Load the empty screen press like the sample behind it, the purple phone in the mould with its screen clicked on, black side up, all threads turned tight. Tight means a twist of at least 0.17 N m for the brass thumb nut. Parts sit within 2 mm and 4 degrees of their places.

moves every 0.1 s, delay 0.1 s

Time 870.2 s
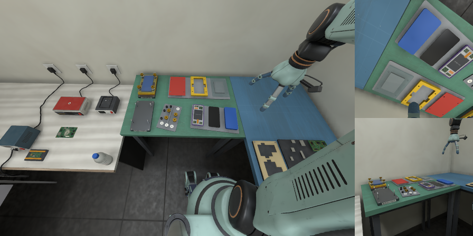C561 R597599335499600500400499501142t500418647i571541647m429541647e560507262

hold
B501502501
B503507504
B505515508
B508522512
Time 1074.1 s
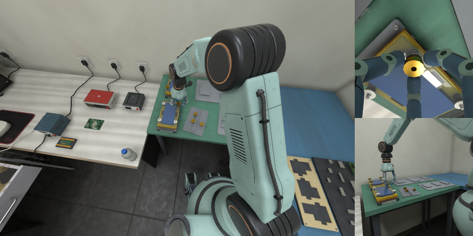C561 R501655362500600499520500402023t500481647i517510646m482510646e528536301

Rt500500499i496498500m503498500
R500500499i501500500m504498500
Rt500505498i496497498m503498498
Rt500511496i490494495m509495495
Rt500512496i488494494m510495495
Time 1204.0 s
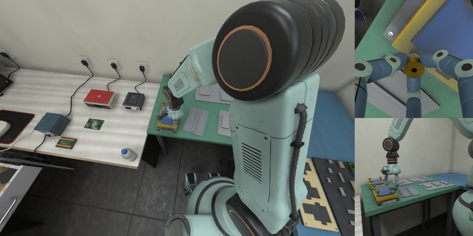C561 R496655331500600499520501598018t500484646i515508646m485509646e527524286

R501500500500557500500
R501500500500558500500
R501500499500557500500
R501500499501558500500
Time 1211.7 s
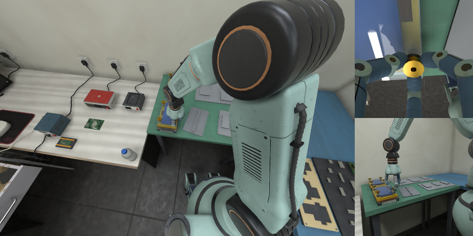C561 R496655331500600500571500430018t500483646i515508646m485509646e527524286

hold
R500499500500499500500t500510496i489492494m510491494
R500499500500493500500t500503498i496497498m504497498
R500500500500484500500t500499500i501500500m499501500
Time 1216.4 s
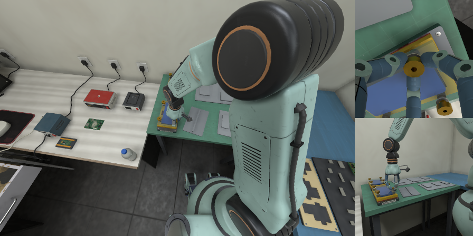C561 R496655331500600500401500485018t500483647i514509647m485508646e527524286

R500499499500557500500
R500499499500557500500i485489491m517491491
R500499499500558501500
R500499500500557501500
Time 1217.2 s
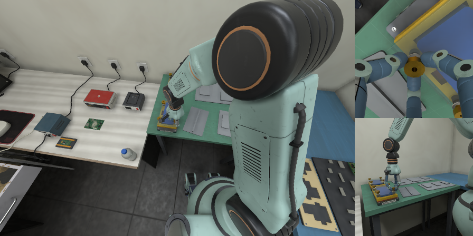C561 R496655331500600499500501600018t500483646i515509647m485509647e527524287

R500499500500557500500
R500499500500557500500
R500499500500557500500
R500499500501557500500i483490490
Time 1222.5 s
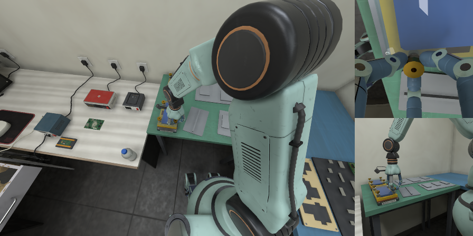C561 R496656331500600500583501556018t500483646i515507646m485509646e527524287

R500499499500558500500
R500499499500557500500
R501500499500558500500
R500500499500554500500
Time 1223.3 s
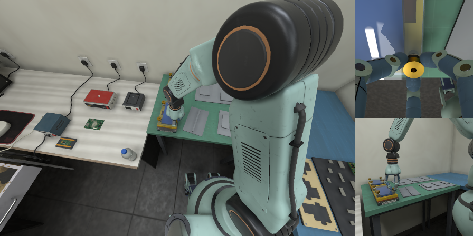C561 R496656331500600500578500437018t500483646i515508646m485508647e527524286

R500499499499493500500t500507497i491497496m509494496
R500499499499484500500t500501500i499500500m501500500
R500500498500467500500t500498500i502501500m498501500
R500500498500451500500t500496500i504502500m497502500
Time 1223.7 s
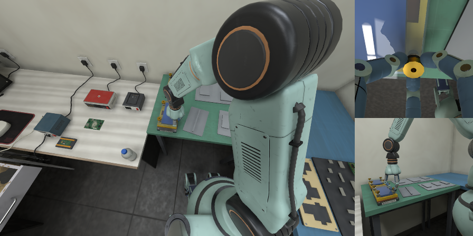C561 R496656331500600499587500451020t500482647i515509647m483509647e527524287

R500500499500444500500
R500500500500443500500m498502500
R500500500500444500500
R500500500500443500500
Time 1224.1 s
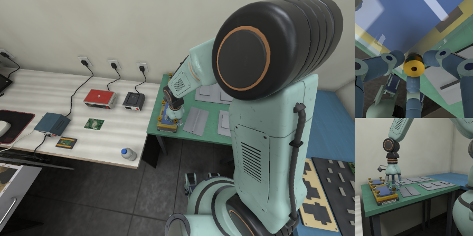C561 R496656331500600499598500521027t500479647i518511647m481510647e527524287

R500500500500443500500
R500500500500444500500
R500500500500444500500
R500500500500444500500t500499500
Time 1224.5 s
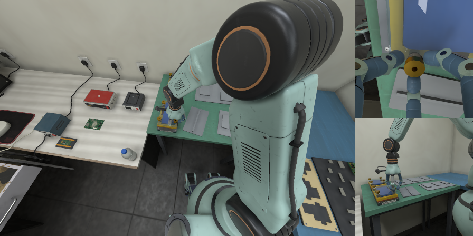C561 R496656331500600500539500592027t500479647i519511647m481511647e527524287

R500500500500443500500
R500500500500446500500
R500500500500459500500
R500500500500475500500t500505500i495497500m505497500
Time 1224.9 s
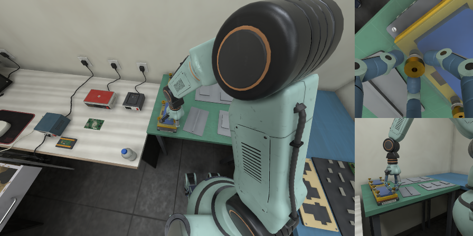C561 R496656331500600500461500592028t500478647i519511647m481511647e527524287

R500500500500488500500
Rt500506500m506497500
Ri499499500m501499499
Rt500507497i491494495m510494495
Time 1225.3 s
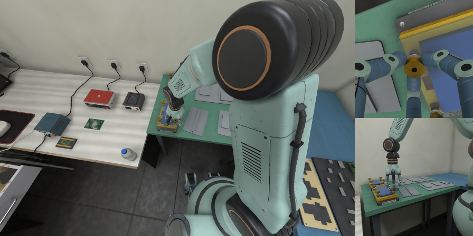C561 R496656331500600500447500585021t500482647i516509647m483509648e527524286

Rt500513493i482489489m519489489
R500500500500501500500t500518490i476486484m525486484
R500500500500508500500
R500499500500517500500
R499499500500531500500i477488485m523487485
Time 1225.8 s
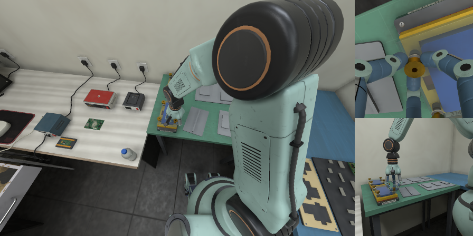C561 R496656331500600500454500589018t500484646i515508646m485508647e527524287

R499499500500544500500
R500499500500550500500
R500499500500551500500
R500499500500551500500
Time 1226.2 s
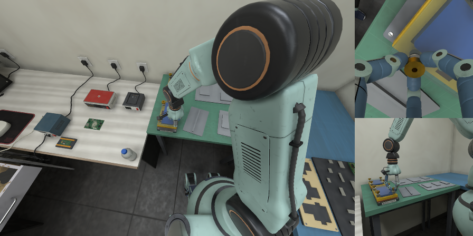C561 R496656331500600500517500598018t500484646i515508646m485509647e527524287

R500499500500551500500
R500499500500552500500
R501499500500551500500
R501499500500551500500
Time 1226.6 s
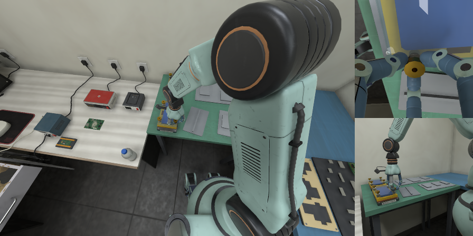C561 R496656331500600499581500558018t500483646i515508646m485509647e527524287

R501499500500550500500i476489485
R501499500500544500500
R501499500500537500500
R501499499500528500500
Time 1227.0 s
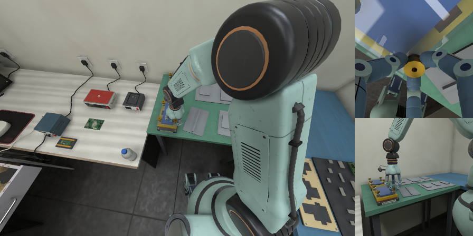C561 R496656331500600499600500499018t500483646i515508646m485508647e527524287

R501499499500521500500
R501499499500511500500
R501499499500503500500
hold
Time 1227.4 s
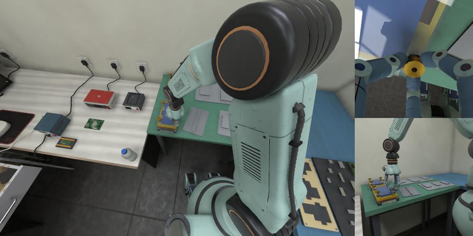C561 R496656331499600499595500468018t500483646i515508646m485508647e527524287

hold
R501499499500493500500t500509496i487494494m512494494
R501499499500484500500t500501500i499500500m501500500
R501499499500472500500t500498500i502501500m498501500
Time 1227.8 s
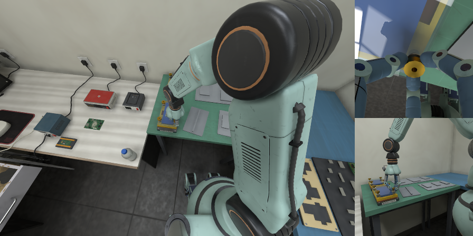C561 R496656331499600499596500474018t500483646i515509647m485507647e527524287

R500499500500461500500t500496500i504501500m497503500
R500500500500457500500
R500500500500456500500
R500500500500456500500
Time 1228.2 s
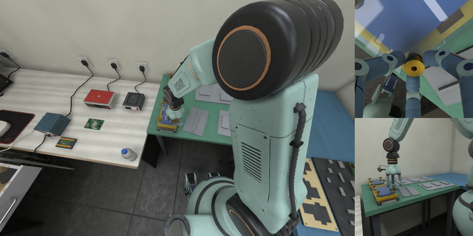C561 R496656331500600499595501530026t500479647i519510647m482510647e527524287

R500500500500457500500i500501500m499501500
R500500500500467500500
R500500500500478500500
R500500500500489500500
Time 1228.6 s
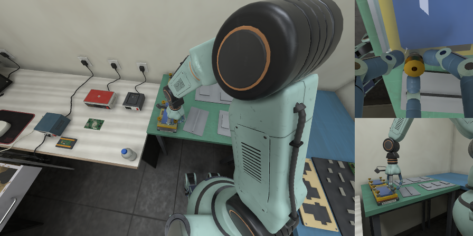C561 R496656331500600499565501576027t500479647i519511647m481511647e527524287

hold
hold
R500500500500500500500t500505500i495497500m505497500
hold
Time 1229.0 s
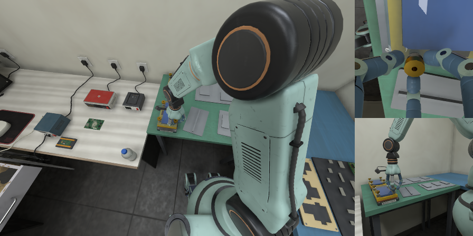C561 R496656331500600499560501580026t500479647i518510647m481510647e527524287

Rt500505500i495497500m505497500
Rt500501500i497499499m502499499
Rt500508496i489494494m510494494
Rt500514492i481489488m519490488
R500500500500501500500t500519490i476486484m524487485
R500500500500508500500t500515492i480487487m520489488
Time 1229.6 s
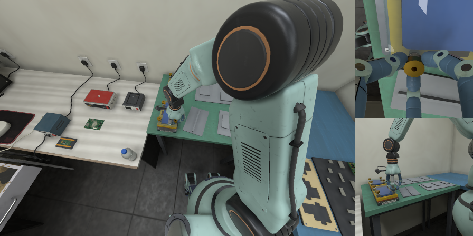C561 R496656331500600499560501580018t500483646i515509647m485509646e527524287

R500499500500516500500t500512494i484489490m515490491
R500499500500528500500i484490491
R500499500500537500500
R500499500500541500500
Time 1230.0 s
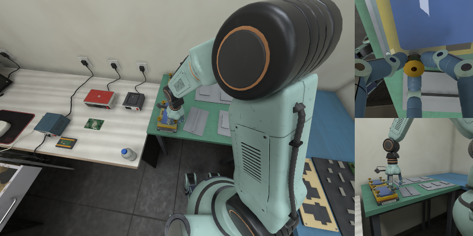C561 R496656331500600499578501563018t500483646i515509646m486509646e527524287

R500499500500540500500
R500499500500532500500t500513494i482490490m516489491
R500499500500522500500i484490491m514490492
R500499500500512500500
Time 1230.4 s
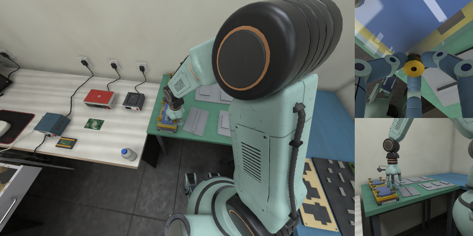C561 R496656331500600499600500508018t500483646i515509646m486509646e527524287

hold
hold
hold
hold
hold
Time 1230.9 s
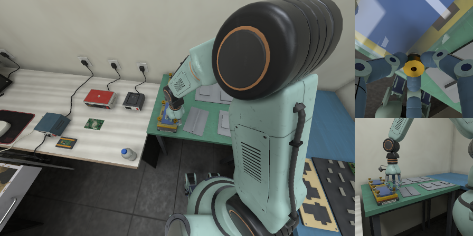C561 R496656331500600499600500502018t500483646i515509646m485509646e527524287

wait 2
R500498500500493500500t500507497i492495496m507494496
R500498500500484500500t500500499i499500500m501500500
R500499500500470500500t500498500i502501500m498502500
R500499499500458500500t500497500i503501500m498503500
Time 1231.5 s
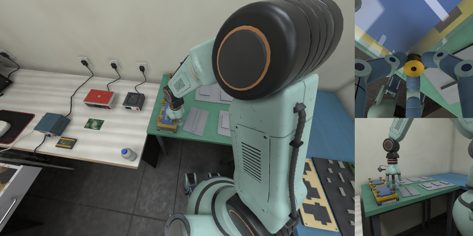C561 R496655331500600499598500519021t500482646i516510647m484508647e527524287

R500499499500463500500
R500500500500476500500
R500500500500488500500t500499500i501500500m499500500
Rm499500500
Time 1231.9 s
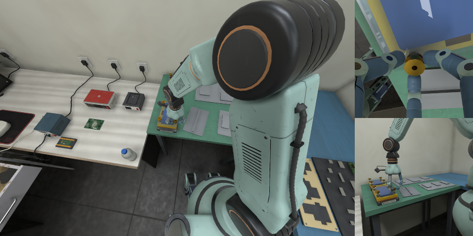C561 R496655331500600499581501559026t500479647i518511647m482511647e527524286

R500500500t500499500m499500500
Rt500505500i495497500m504497500
Rt500505500
Rt500505500i495497500
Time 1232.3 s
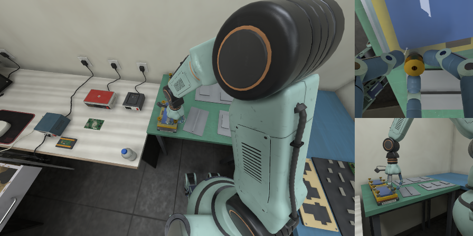C561 R496655331500600499578501562023t500481647i517510647m483510647e527524286

Rt500501499i497499498m502499499
Rt500508496i489494494m510494494
Rt500514493i481489488m518490489
R500500500500501500500t500518490i476486484m523487485
R500500500500508500500m522488486
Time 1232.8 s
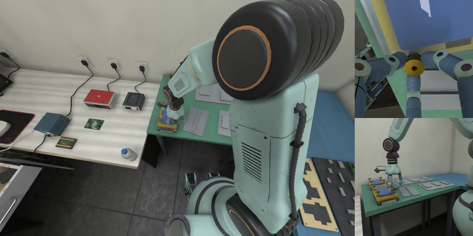C561 R496655331500600499579501562019t500483646i515509647m485508646e527524286

R500500500500517500500t500517491i477487485
R500499500500531500500
R500499500500540500500
R500499500500535500500
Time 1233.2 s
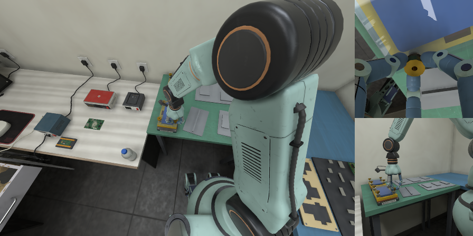C561 R496655331500600499595501531017t500484646i515509646m486508646e527524287

R500499500500523500500
R500499500500512500500
hold
hold
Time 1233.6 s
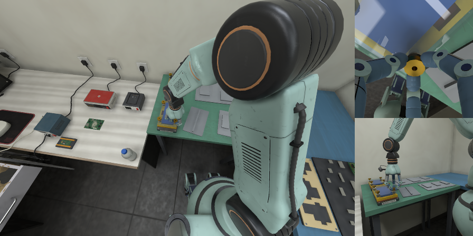C561 R496655331500600499600500502017t500484646i515509646m486508646e527524287

R501499500500493500500t500513494i482489490m517492491
R501499500500484500500t500504498i494496497m506497497
R500499500500468500500t500499500i501500500m499501500
R500499500500454500500t500497500i503501500m498502500
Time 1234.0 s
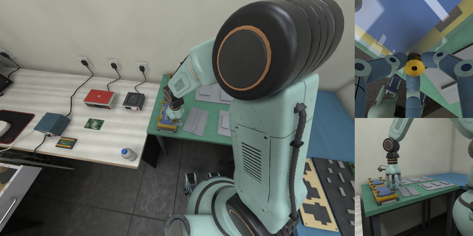C561 R496655331500600499598500519019t500483646i515509647m485508646e527524286

R500500500500448500500m498502500
R500500500500446500500
R500500500500446500500i501500500
R500500500500447500500
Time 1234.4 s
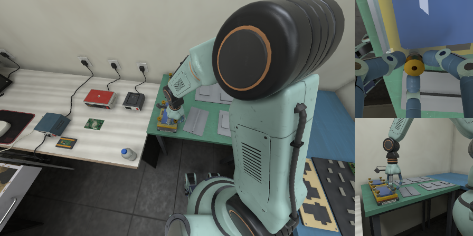C561 R496655331500600499564501577024t500480646i518510647m483509646e527524286

R500500500500446500500i501501500
R500500500500445500500t500499500
R500500500500447500500m499501500
R500500500500446500500
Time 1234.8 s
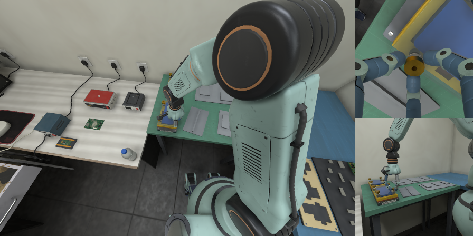C561 R496655331500600500478500598026t500480646i519511647m482510646e527524286

R500500500500446500500t500499500
R500500500500446500500
R500500500500447500500
R500500500500446500500
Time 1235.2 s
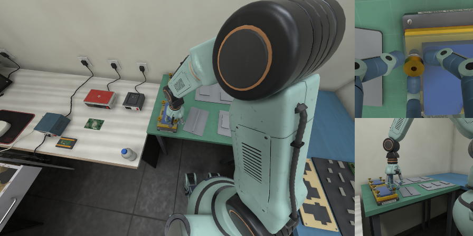C561 R496655331500600500420500560027t500479646i519511647m481511646e527524286

R500500500500446500500
R500500500500446500500t500499501
R500500500500447500500
R500500500500447500500
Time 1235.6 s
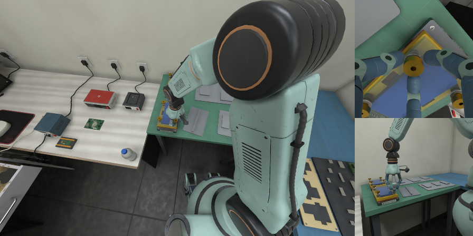C561 R496655331499600499402499483027t500478646i519511647m481511646e527524286

R500500500501447500500
R500500500501448500500
R500500500500461499500
R500500500500475499500
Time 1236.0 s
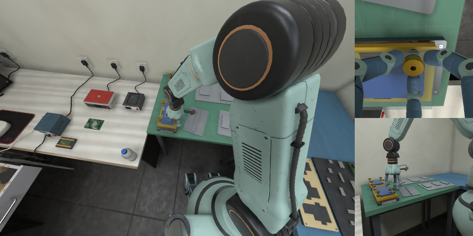C561 R496655331500600500450499414028t500478647i519511647m481511646e527524286

R500500500500488500500
hold
hold
Rt500506500i496497500m504498500
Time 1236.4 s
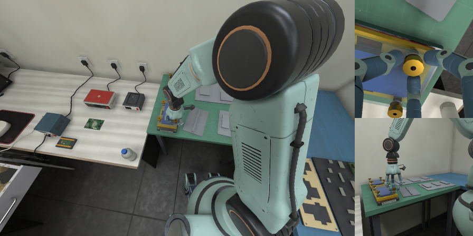C561 R496655331500600499464499407028t500478647i519511647m481511646e527524286

hold
Rt500506500i495497500
Rt500501499i495498500m500501500
Rt500505498i495498498m505497498
Rt500512494i487493492m514492493
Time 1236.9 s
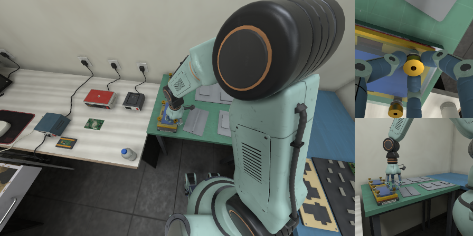C561 R496655331500600499464499407019t500483647i514508646m485509646e527524286

Rt500516493i484491490m518489490
Rt500515493m516490491
R500500500500501500500i485491491
R500500500500508500500
R500499500500517500500
R500500500500531500500
